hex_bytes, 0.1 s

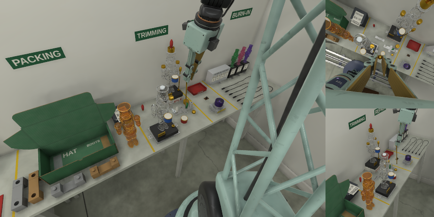R 121 423 619, -12 98 15, 69 -2 72, 16. Camera 1566, 0 72 70, 100 0 0

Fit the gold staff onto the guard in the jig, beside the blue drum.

83F7587CA80B8377CBF12
